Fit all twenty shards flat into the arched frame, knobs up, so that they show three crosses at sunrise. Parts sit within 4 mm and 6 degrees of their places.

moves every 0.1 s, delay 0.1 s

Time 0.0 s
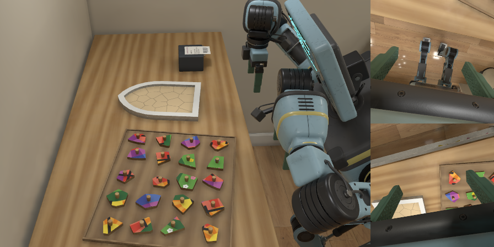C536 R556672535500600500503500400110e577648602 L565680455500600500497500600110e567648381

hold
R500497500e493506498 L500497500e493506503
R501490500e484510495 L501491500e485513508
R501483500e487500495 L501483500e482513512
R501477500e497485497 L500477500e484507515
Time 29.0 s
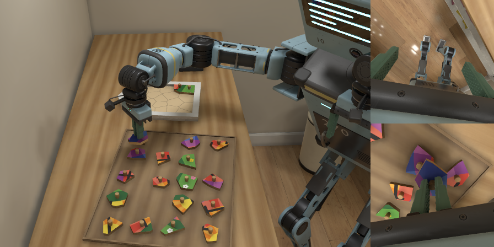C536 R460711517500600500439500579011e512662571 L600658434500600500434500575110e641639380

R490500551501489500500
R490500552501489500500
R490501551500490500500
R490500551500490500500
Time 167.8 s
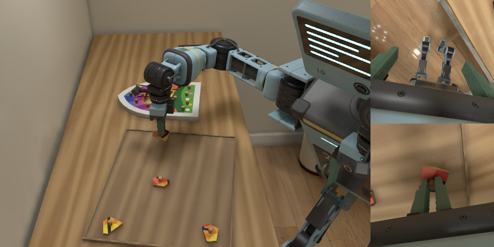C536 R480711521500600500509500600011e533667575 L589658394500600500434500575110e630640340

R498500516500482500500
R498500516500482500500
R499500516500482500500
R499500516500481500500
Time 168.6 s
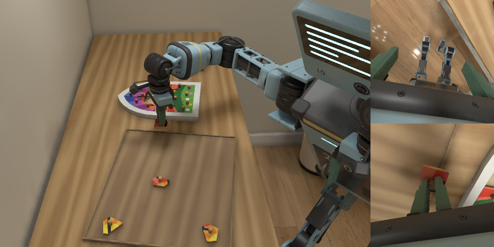C536 R479711535500600500454500589011e540668579 L589658394500600500434500575110e630640340

R499499517500481500500
R498500517500481501500
R498500516500482501500
R499500516501482500500
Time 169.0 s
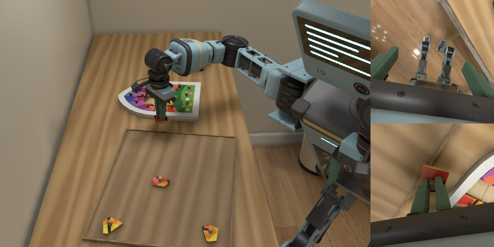C536 R478711543500600500431500573011e544668581 L589658394500600500434500575110e630640340

R499500516501482500500e505504503
R499500516500482500500
R499500516500481500500
R499500516500481500500
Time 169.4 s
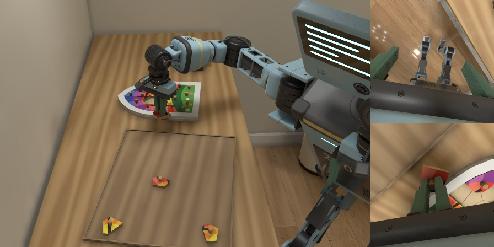C536 R478711550500600500414500551011e546668582 L589658394500600500434500575110e630640340

R499500516500482500500
R499500516500482500500
R498500516500482500500
R499500516500481500500e504504502
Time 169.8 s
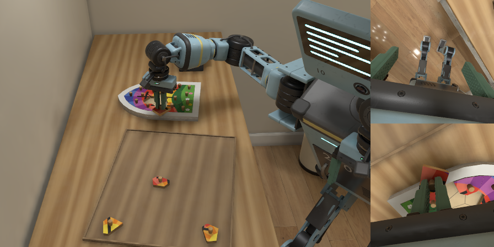C536 R478711557500600500403500525011e548668583 L589658394500600500434500575110e630640340

R499500517500481500500
R499500517501482500500
R499500516501482500500
R498500515500482500500
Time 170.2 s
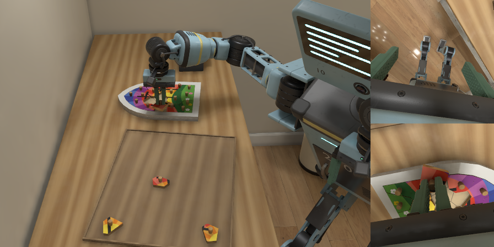C536 R477711564500600500400500497011e550668584 L589658394500600500434500575110e630640340

R498500515500482500500
R499501514500482500500
R500504511500483500500e502503501
R500507507500485500500
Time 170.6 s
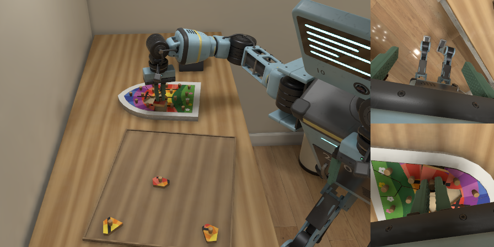C536 R477712570500600500405500470011e551668584 L589658394500600500434500575110e630640340

R499512504500489501500
R500515502500494500500
R500510501500497500500
hold
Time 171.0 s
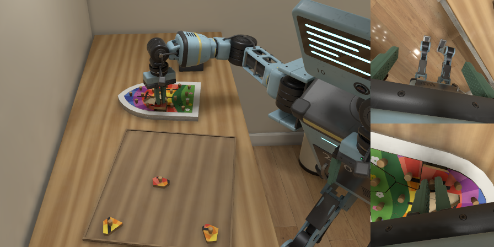C536 R477717571500600500409500459011e551669585 L589658394500600500434500575110e630640340

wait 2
R500500499
R500502499
R500503499
R501504500
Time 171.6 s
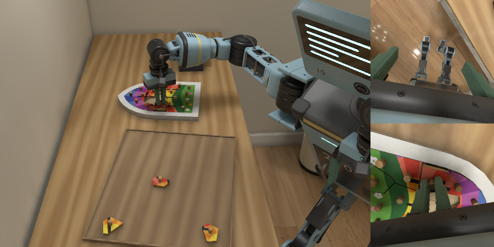C536 R477717571500600500409500459011e552669585 L589658394500600500434500575110e630640340

R501505500
R500506500
R499505499
R500504499
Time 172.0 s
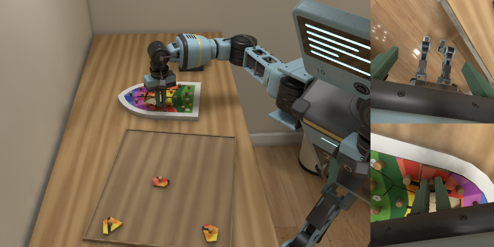C536 R477720571500600500409500459011e552669585 L589658394500600500434500575110e630640340

hold
R500502500
hold
hold
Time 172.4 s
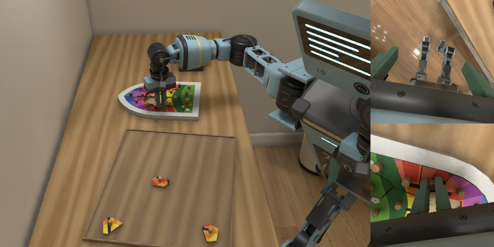C536 R477721570500600500409500459011e552669585 L589658394500600500434500575110e630639340

hold
R500500500500499500516
hold
R500500500500500500500
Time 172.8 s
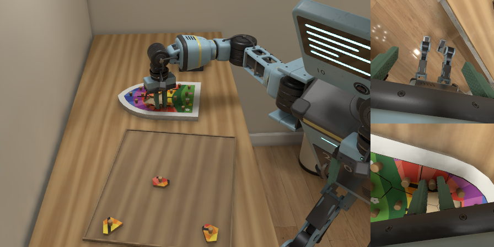C536 R477721570500600500409500459025e552669585 L589658394500600500434500575110e630640340

hold
R500496500500502500500
R500488500500504500500e500503500
R499484495500508500500
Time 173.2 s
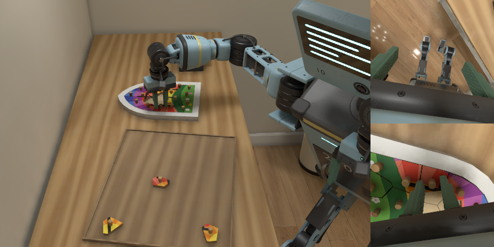C536 R477718571500600500408500462027e552669585 L589658394500600500434500575110e630639340

R497487487500513500500
R495492476500517500500
R493496464500518500500
R491499455500518500500
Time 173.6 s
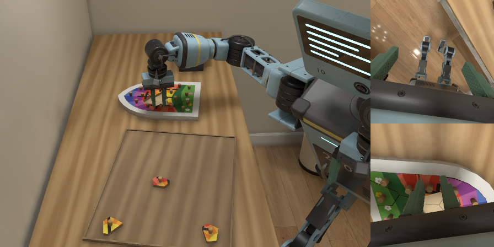C536 R475714560500600500401500484027e547668583 L589658394500600500434500575110e630639340

R490500450500518500500e475501488
R489500447500518500500
R489500446500518500500
R490500446499519500500
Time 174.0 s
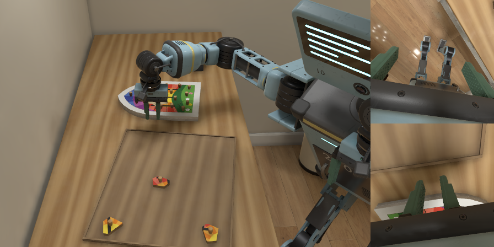C536 R470714538500600501401500511027e535667576 L589658394500600500434500575110e630640340

R490500446499519500500
R489500447500518500500
R489500447500518500500
R490500447500518500500
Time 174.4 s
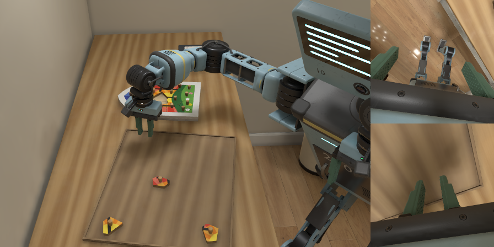C536 R466714518500600501406500535027e525666568 L589658394500600500434500575110e630640340

R490499446500518500500
R489500446499518500500
R489500447499519500500e475495462
R489500447500519500500e477494459
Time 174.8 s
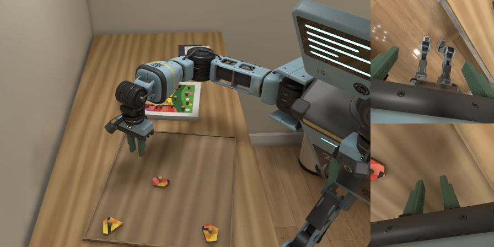C536 R460715491501600500422501562027e510665549 L589658394500600500434500575110e630639340

R489499446500518501500
R490500447500518501500
R490499447500518501500
R490500447500518500500
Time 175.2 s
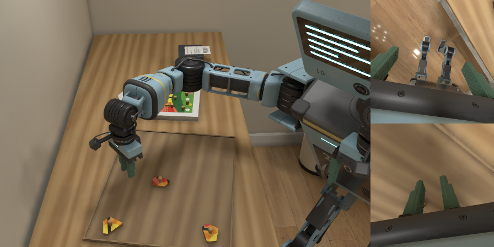C536 R455714468500600500442500581027e501663529 L589658394500600500434500575110e630640340

R490501447500518500500
R490500448500518501500
R490500449500518501500
R491501454499517501500
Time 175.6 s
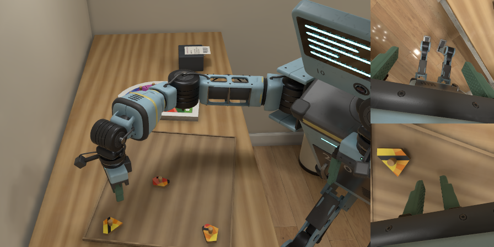C536 R450714445500600501466500594027e498663504 L589658394500600500434500575110e630640340

R492505463499516501500
R494507474500514500500
R497507484500510500500
R498505492500506501500
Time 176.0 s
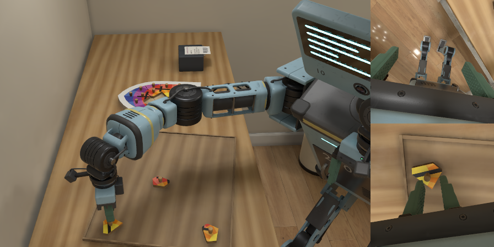C536 R448717433501600500486500599027e500664488 L589658394500600500434500575110e630640340

hold
hold
R500500500
hold
R500502500
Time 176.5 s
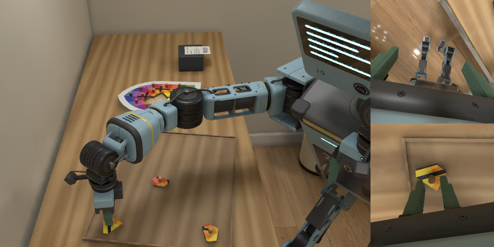C536 R448718432500600500488500599027e501664488 L589658394500600500434500575110e630640340

R500506500
R499509500
R499510500
R500508499
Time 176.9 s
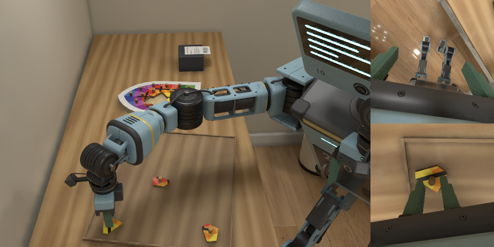C536 R447720432500600500488500599027e501666487 L589658394500600500434500575110e630640340

R500506500
R500503500
hold
R500500500500500500479
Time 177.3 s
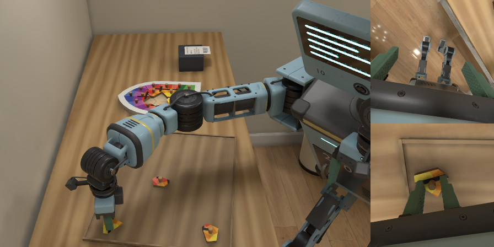C536 R447723432500600500488500599027e501667487 L589658394500600500434500575110e630640340

hold
hold
hold
hold
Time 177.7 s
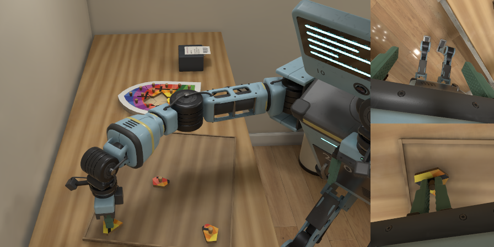C536 R447722432500600500488500599011e501667487 L589658394500600500434500575110e630640340

hold
R500490500
R500480501
R501476505500497500500
R503479512500493500500
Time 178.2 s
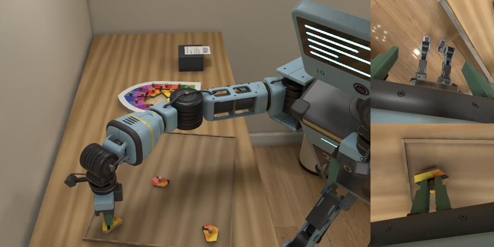C536 R448717432500600500488500599011e500664488 L589658394500600500434500575110e630640340

R504485525500490500500e495491534
R506491538500489499500e495494547
R507496548500488499500e497498555
R508499553500488499500e501500558
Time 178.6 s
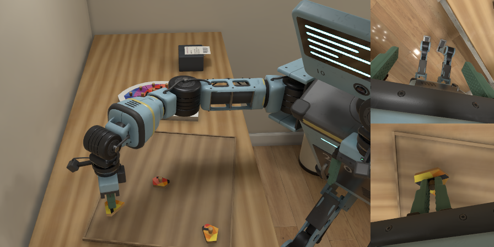C536 R449711442499600500475500597011e499661501 L589658394500600500434500575110e630640340

R509500555500489499500
R510500554500489499500
R509501554500488499500
R509501555500488500500
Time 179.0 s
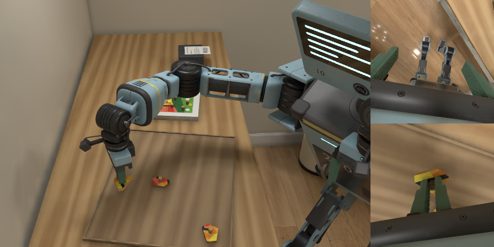C536 R454711466500600500459500591011e501662526 L589658394500600500434500575110e630640340

R509500555500488500500
R509500555501488499500
R509500554501489499500
R508500554500489500500
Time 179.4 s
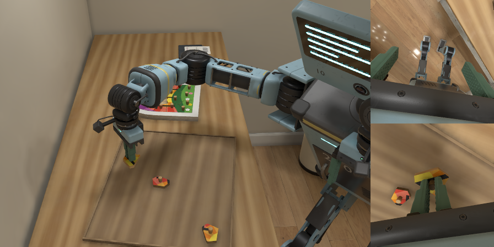C536 R458711492500600500441500581011e511664551 L589658394500600500434500575110e630640340

R508500555500488500500
R509500555500488500500
R509500554500489500500
R509500554500489500500
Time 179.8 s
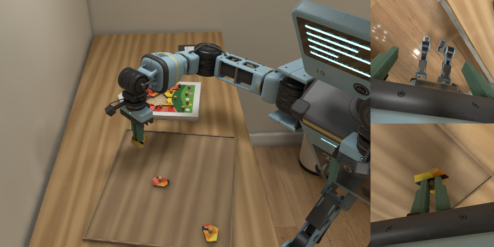C536 R462711513500600500429500570011e520665563 L589658394500600500434500575110e630640340

R509500554501488499500
R509500555501488499500e527505522 Le500499500
R509500555500489500500e527507520
R509501554500489500500
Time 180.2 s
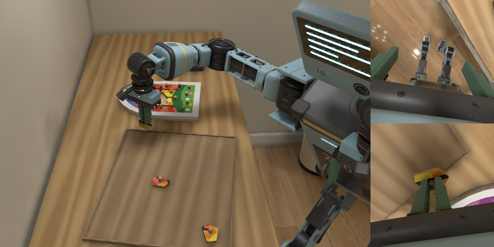C536 R466711537500600500418500557011e532667574 L589658394500600500434500575110e630640340

R509501555501488500500
R509500554500488500500
R509500554500488500500
R509500554501488500500e518503509
